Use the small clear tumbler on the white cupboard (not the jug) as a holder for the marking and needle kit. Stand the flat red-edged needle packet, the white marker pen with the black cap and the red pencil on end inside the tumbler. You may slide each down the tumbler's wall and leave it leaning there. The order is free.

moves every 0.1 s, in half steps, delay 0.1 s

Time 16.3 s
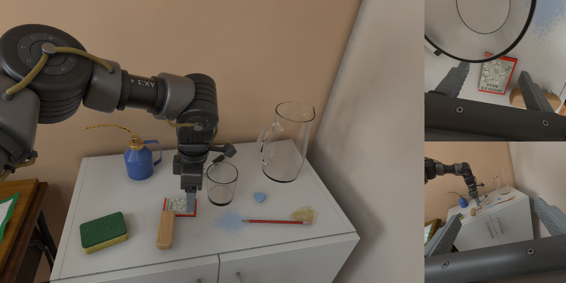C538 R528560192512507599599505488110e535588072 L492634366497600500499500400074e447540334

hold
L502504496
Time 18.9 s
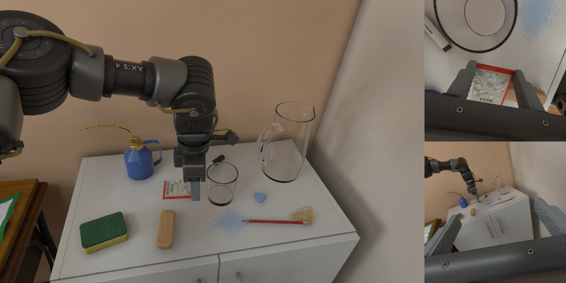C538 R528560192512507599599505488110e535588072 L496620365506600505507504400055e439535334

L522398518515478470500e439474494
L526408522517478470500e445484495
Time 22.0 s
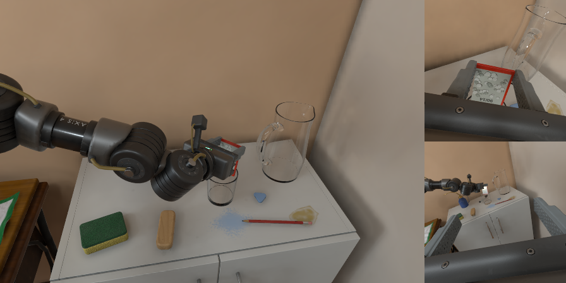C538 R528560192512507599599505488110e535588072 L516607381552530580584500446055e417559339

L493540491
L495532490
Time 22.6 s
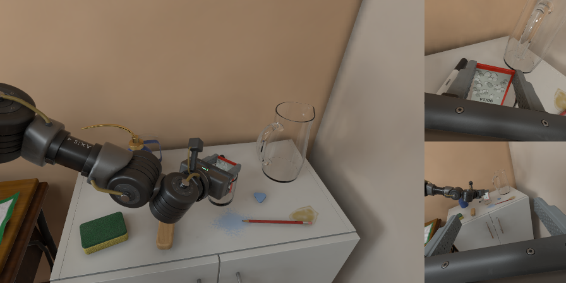C538 R528560192512507599599505488110e535588072 L515617378552530580584500446055e418563339

hold
hold
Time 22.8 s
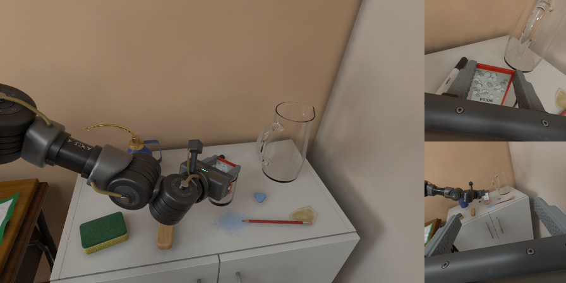C538 R528560192512507599599505488110e535588072 L515617378552530580584500446055e418563339

L500500500500500500510
hold
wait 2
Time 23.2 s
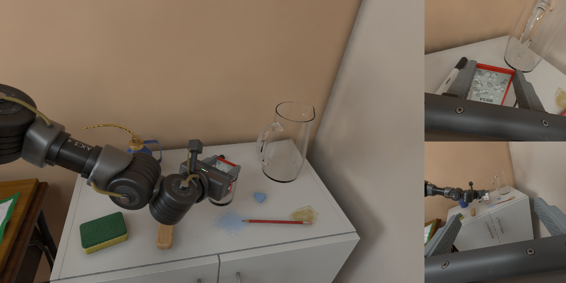C538 R528560192512507599599505488110e535588072 L515617378552530580584500446064e418563339

hold
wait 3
L491478489
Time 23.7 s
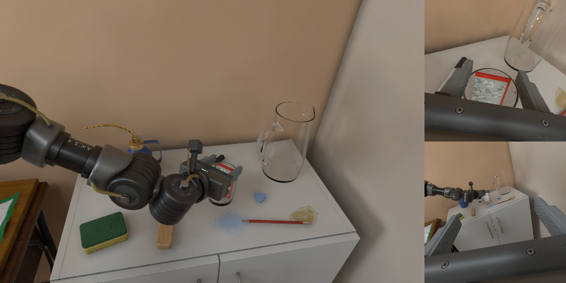C538 R528560192512507599599505488110e535588072 L515617378552530580584500446065e418563339

L480454476
L467428467496502502500
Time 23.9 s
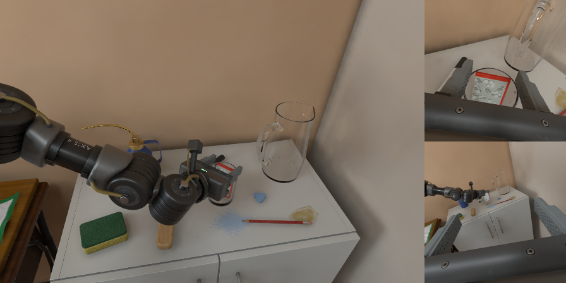C538 R528560192512507599599505488110e535588072 L513614377552530580584500446065e417557338

L453424468491504507495
L442442485481504516500
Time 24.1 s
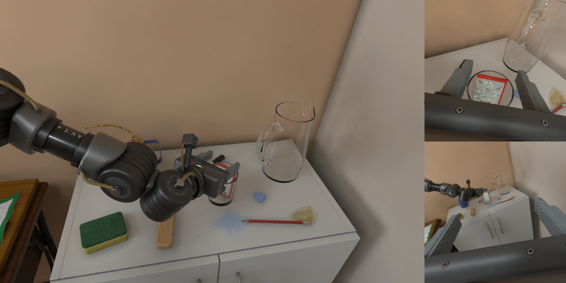C538 R528560192512507599599505488110e535588072 L510607374552532579583500445065e415546336

L440472504472506523486
L446504519468508525500
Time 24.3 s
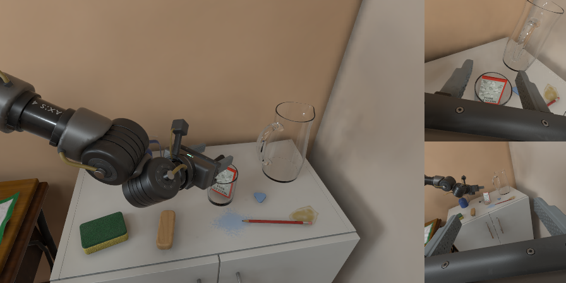C538 R528560191512507599599505488110e535588072 L504602372552540576582501443054e411536333

L452524529468508523492
L459544536468510523500
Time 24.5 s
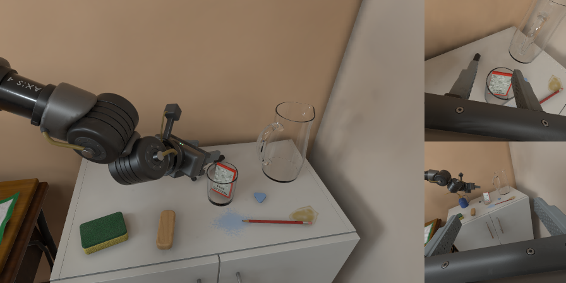C538 R528560191512507599599505488110e535588072 L499603375550553569580501441045e409531330

L466558541468510523492
L476578542470510523500
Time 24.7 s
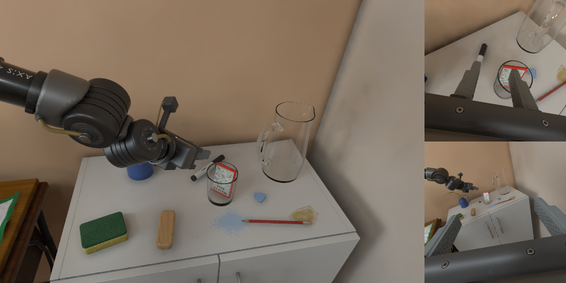C538 R528560191512507599599505488110e535588072 L495608378548564561578501438037e408531330

L484590542474508521500
L493590537479506516500
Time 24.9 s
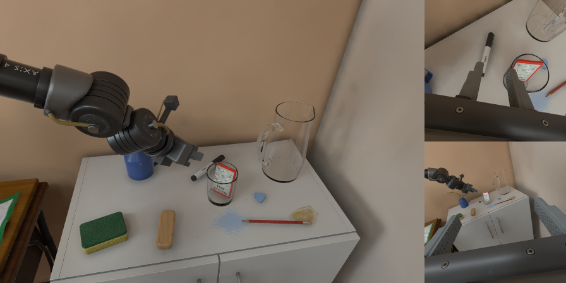C538 R528560191512507599599505488110e535588072 L493616383544573552576500435035e410535332

L499576528487504511500
L506558518
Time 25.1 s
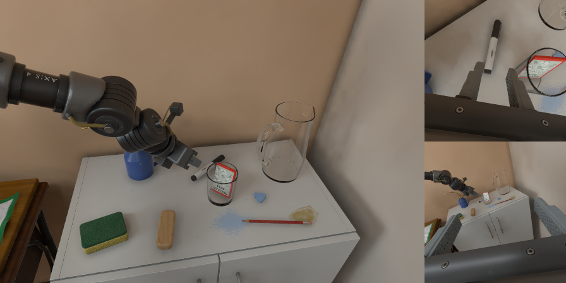C538 R528560192512507599599505488110e535588072 L492625387541579546575500434035e413541335

L507542511
L505522508
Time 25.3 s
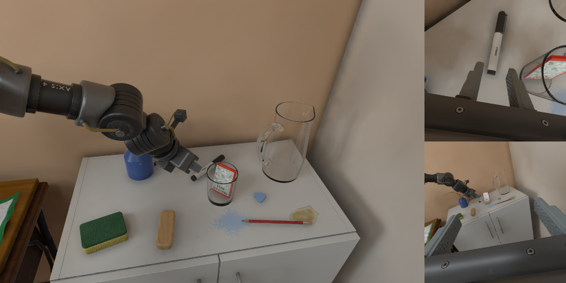C538 R528560192512507599599505488110e535588072 L493630388540580545574500433035e414545336

hold
L500500500
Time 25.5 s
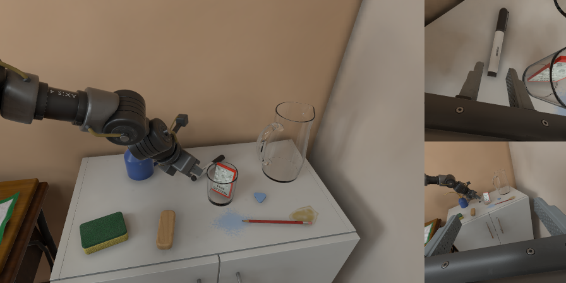C538 R528560192512507599599505488110e535588072 L493632389540580545574500433035e415546336

hold
hold
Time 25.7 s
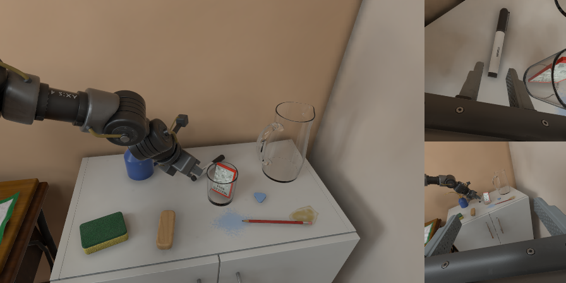C538 R528560192512507599599505488110e535588072 L493632389540580545574500433035e415546336

L504510504
L509520509
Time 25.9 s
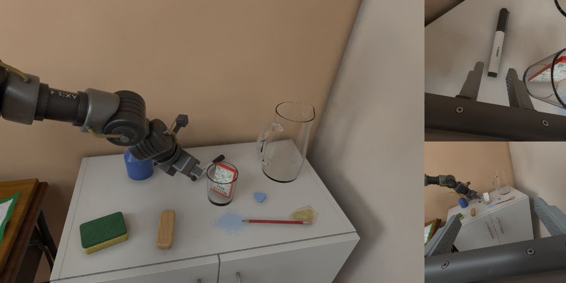C538 R528560192512507599599505488110e535588072 L493632389540580545574500433035e415547337

L509528511
L509526509
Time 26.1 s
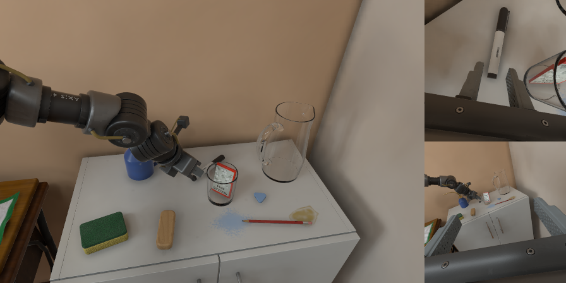C538 R528560192512507599599505488110e535588072 L494635390540580545574500433035e416550337

L505522506
L502518502
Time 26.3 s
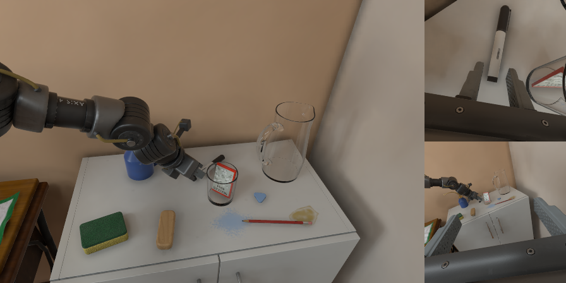C538 R528560192512507599599505488110e535588072 L495638391540580545574500433035e416553338

L500514500
L500512500
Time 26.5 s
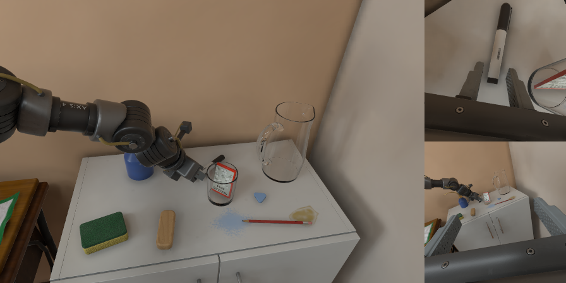C538 R528560192512507599599505488110e535588072 L495640391540580545574500433035e416554338

hold
hold
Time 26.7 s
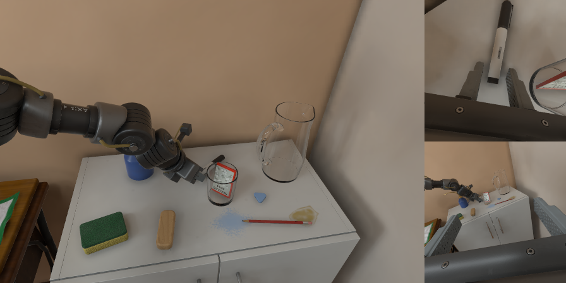C538 R528560192512507599599505488110e535588072 L495641391540580545574500433035e417555338

hold
L500500500500502500475
hold
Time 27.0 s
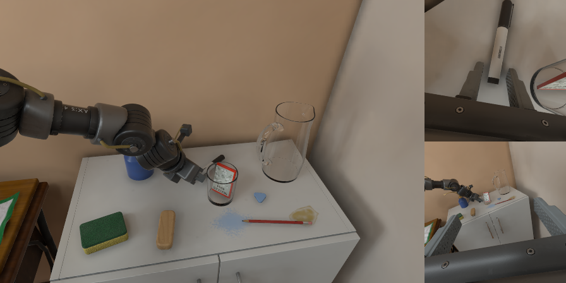C538 R528560192512507599599505488110e535588072 L495641391540580545574500433035e417555338

L500500500
hold
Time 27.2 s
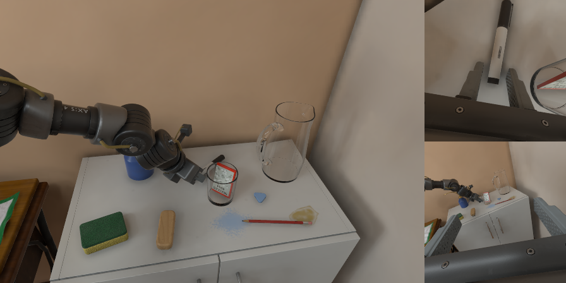C538 R528560192512507599599505488110e535588072 L495641391541580545574500433027e417555338

hold
hold
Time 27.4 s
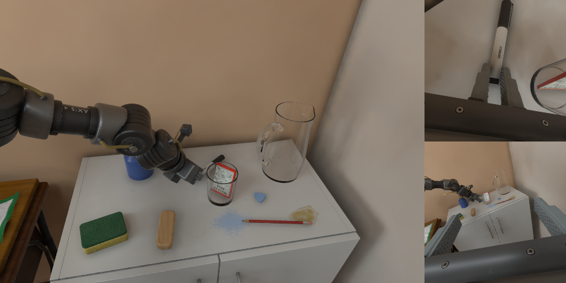C538 R528560192512507599599505488110e535588072 L495641391541580545574500433016e417555338

hold
L500500500500500500493
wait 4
L500480498
L502458498498498498500
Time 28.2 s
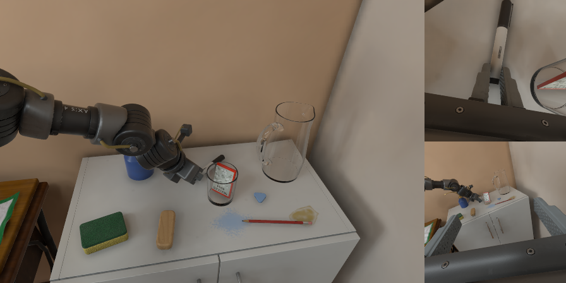C538 R528560192512507599599505488110e535588072 L495641391541580545574500433016e416554338

L506438497494488497500
L510430495487480493500
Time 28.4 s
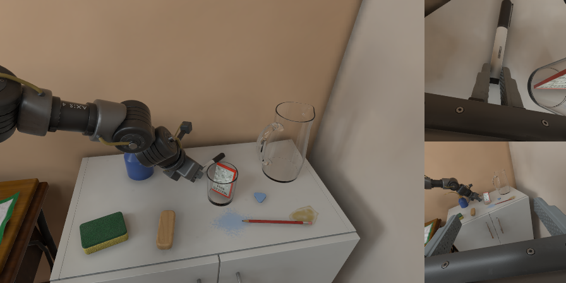C538 R528560192512507599599505488110e535588072 L495636391541580545575499434016e416551337

L513430493485472489500
L515434493483468488500
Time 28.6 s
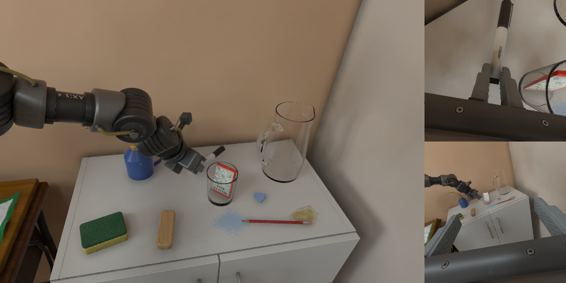C538 R528560192512507599599505488110e535588072 L497628390539581544580494440016e416549337

L517442490483468488500e512496501
L519446490481468488500
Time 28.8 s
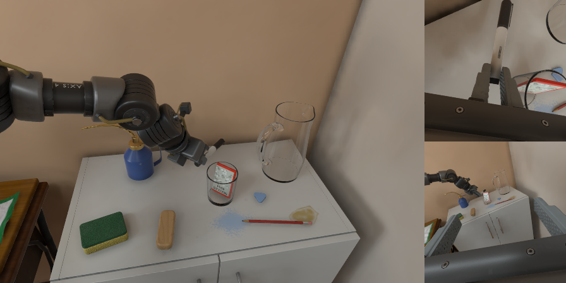C538 R528560192512507599599505488110e535588072 L498622389538582543586486450016e417549337

L521448490481466488500
L523452490481466488500
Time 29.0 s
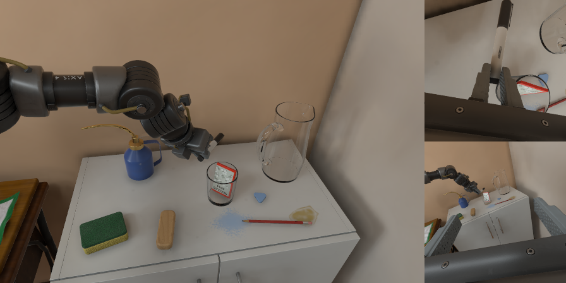C538 R528560192512507599599505488110e535588072 L500617388537583542590480462016e419549337

L523456490483468488500
L525458488483468488500
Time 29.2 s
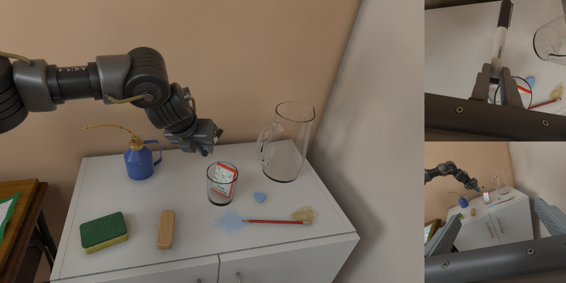C538 R528560192512507599599505488110e535588072 L503612388535584541593474474016e422545337

L523460488483468488500
L525462488483468486500
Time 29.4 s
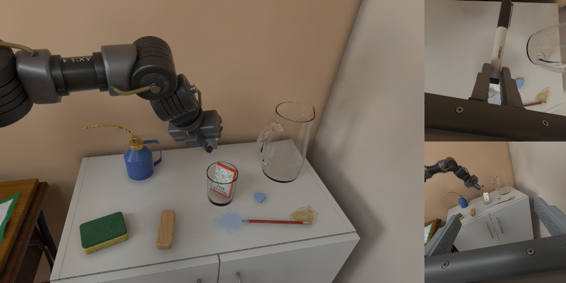C538 R528560192512507599599505488110e535588072 L505608386534585540594468487016e426541336

L525466488483468486500
L525466488481468488500
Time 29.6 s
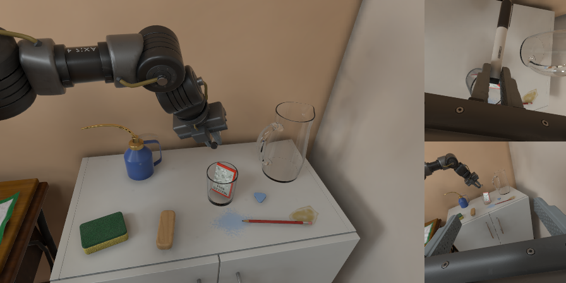C538 R528560192512507599599505488110e535588072 L508604385534586539593463499016e428538335

L523468488481468488500
L525468488483468488500
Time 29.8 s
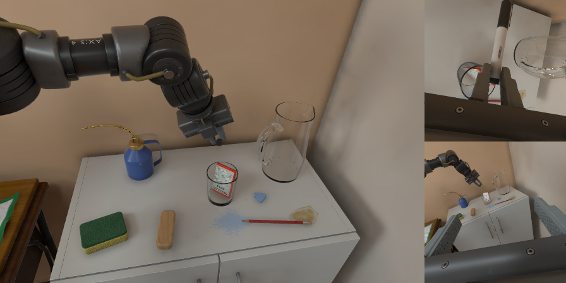C538 R528560192512507599599505488110e535588072 L510601384533587537591460513016e431535334

L525472488483466486500
L525474488483468488500
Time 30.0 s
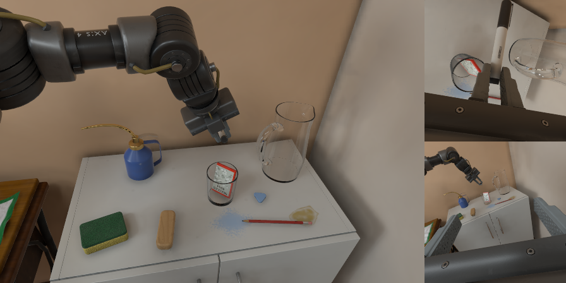C538 R528560192512507599599505488110e535588072 L512598383533588535587457525016e434533333

L523474488481468488500
L523474488483468488500
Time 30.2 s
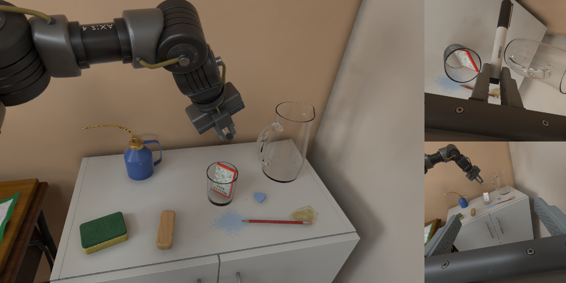C538 R528560192512507599599505488110e535588072 L515595381533588533581455538016e437531333

L525476488483466486500
L525480488483468488500
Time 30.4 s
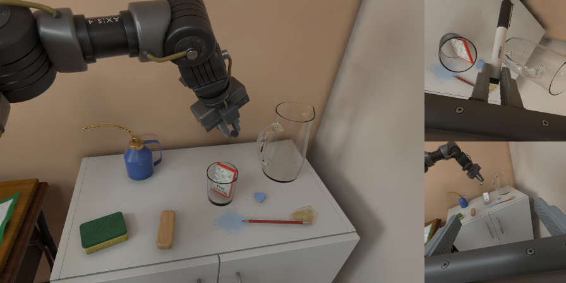C538 R528560192512507599599505488110e535588072 L517593380534589532574454550016e439530332

L525480490481468488500
L523480488481468488500
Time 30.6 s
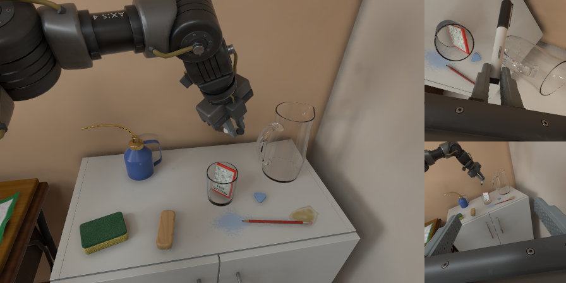C538 R528560192512507599599505488110e535588072 L520591379534589530565455561016e442529331

L523482488483468488500
L523482488483468486500
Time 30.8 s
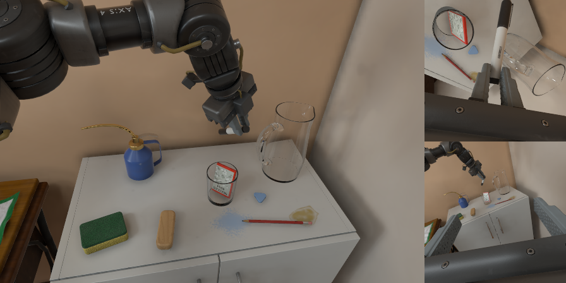C538 R528560192512507599599505488110e535588072 L522589378535590528556457571016e444528330

L523486488483466486500
L521486488481466488500
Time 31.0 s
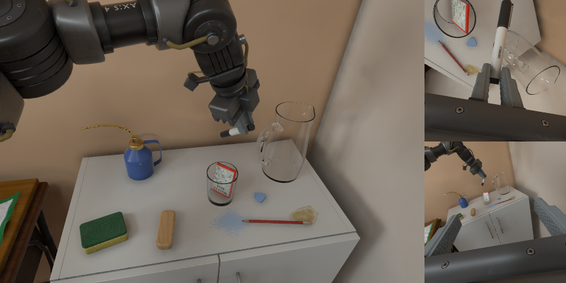C538 R528560192512507599599505488110e535588072 L525587377536590526545459579016e446528330

L521488488481468488500
L521490488483468488500
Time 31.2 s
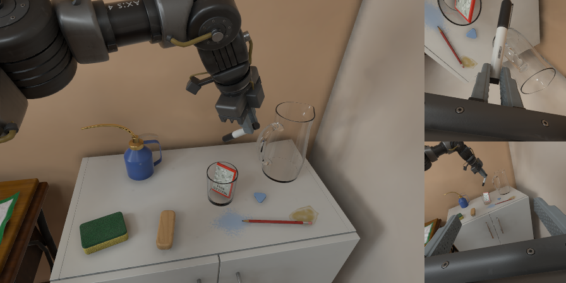C538 R528560192512507599599505488110e535588072 L527586375537590525533463587016e448527329

L519492488483468488500
L517494490483468488500
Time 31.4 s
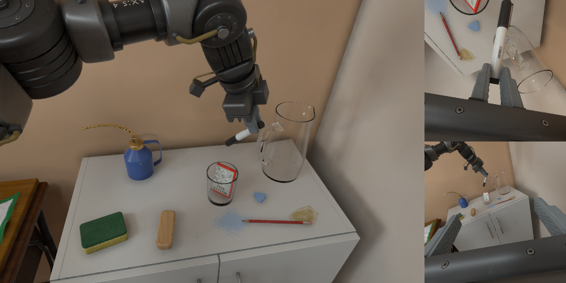C538 R528560192512507599599505488110e535588072 L529585374538589523521467592016e449528329

L515496491481468486500
L515498491483468486500
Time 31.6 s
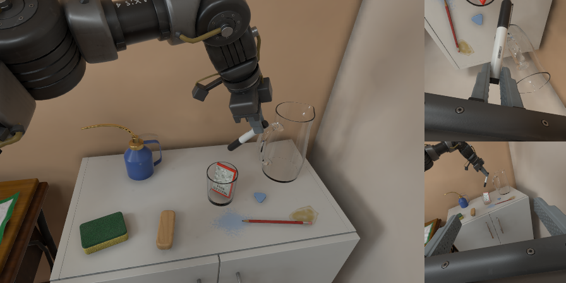C538 R528560192512507599599505488110e535588072 L531585373539589522509472596016e449528329

L511504491483468488500
L509508491483468488500
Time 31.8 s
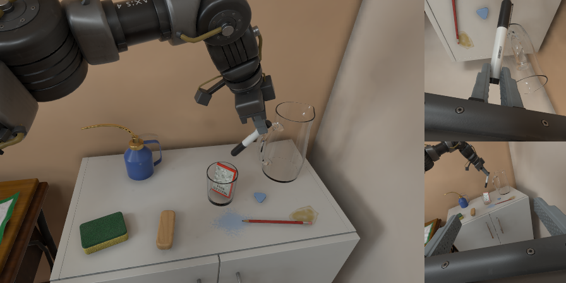C538 R528560192512507599599505488110e535588072 L532585372541589521497478598016e449529330

L501514494485474489500
L497520494489482493500
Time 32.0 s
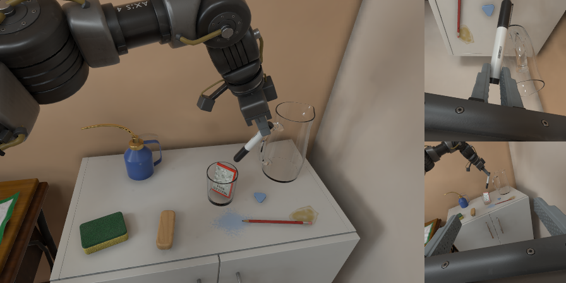C538 R528560192512507599599505488110e535588072 L533586371543588520485485598016e448531331

L496516498494490497500
hold
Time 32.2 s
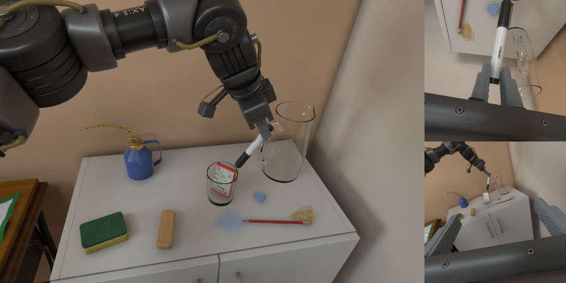C538 R528560192512507599599505488110e535588072 L533588371543588520479488597016e447532332

hold
hold
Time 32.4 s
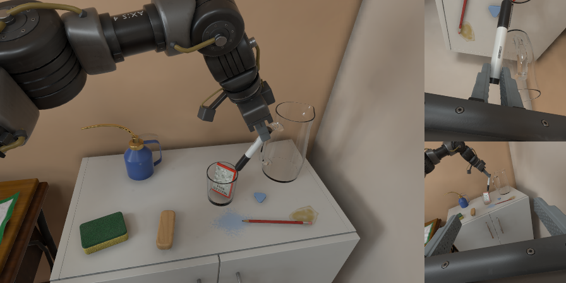C538 R528560192512507599599505488110e535588072 L533588371543588520478489597016e447532332

L492514499
L484530500
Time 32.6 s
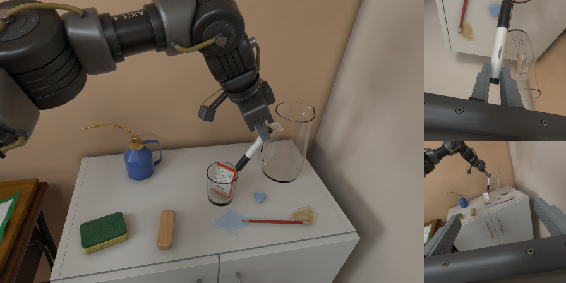C538 R528560192512507599599505488110e535588072 L533588371543588520478489597016e447533332

L476546502
L474552500
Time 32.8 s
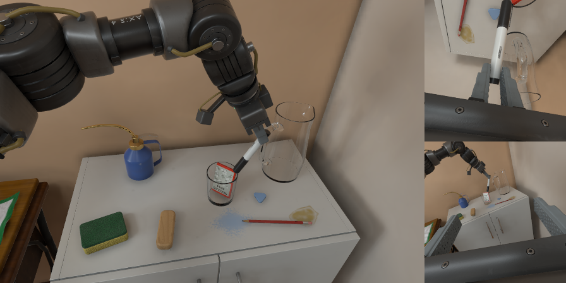C538 R528560192512507599599505488110e535588072 L531592371543588520479489597016e444536333

L472558501
L472556501
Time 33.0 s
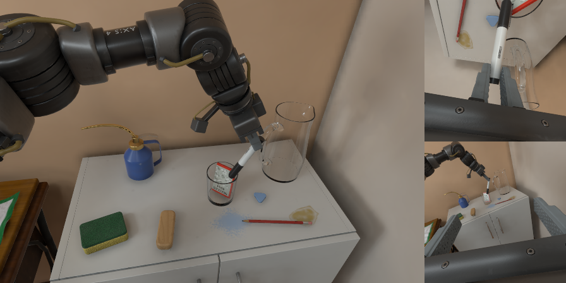C538 R528560192512507599599505488110e535588072 L528598371543588520479489597016e440540335

L476550500
L480542498
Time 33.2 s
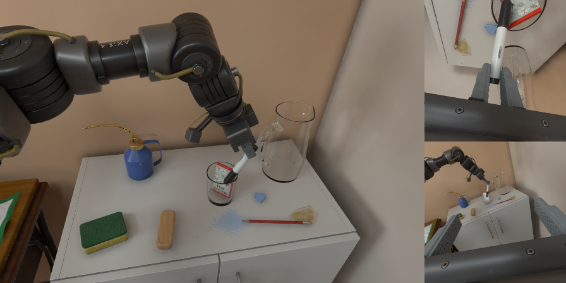C538 R528560192512507599599505488110e535588072 L525603371543588520479489597016e437543336

L484534500
L486528499
